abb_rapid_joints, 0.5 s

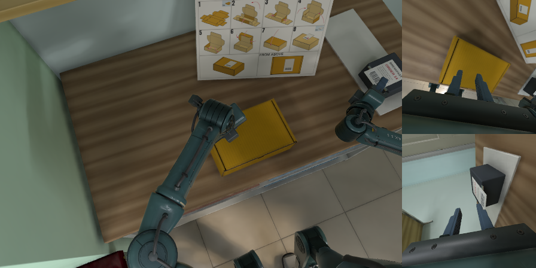R joints 48 42 -61 103 -18 -113 0, 535 -376 960, 47 -85 -21, -10 19 -98, 35. L joints 102 33 -101 82 106 -71 -119, 555 114 986, 11 -26 -96, 23 -93 28, 30. Torso joints 370. Base. Camera 305 291 1793, 31 -12 -94, -35 -94 0
T_ROB_R: MoveAbsJ [47.8,41.6,-60.7,102.6,-18.5,-113.1,0.2], vmax, fine, tool0;
T_ROB_R: g_MoveTo 35.0;
T_ROB_L: MoveAbsJ [102.0,32.5,-101.3,81.8,106.4,-71.2,-119.1], vmax, fine, tool0;
T_ROB_L: g_MoveTo 30.5;
Set_torso [370.0];
Set_base [0.0,0.0,0.0];

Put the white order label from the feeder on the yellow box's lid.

T_ROB_R: MoveAbsJ [44.1,40.6,-64.0,99.0,-24.2,-111.0,5.2], vmax, fine, tool0;
T_ROB_R: g_MoveTo 29.0;
T_ROB_L: MoveAbsJ [102.0,32.4,-101.4,81.7,106.3,-71.3,-118.9], vmax, fine, tool0;
Set_base [0.1,-0.1,0.0];
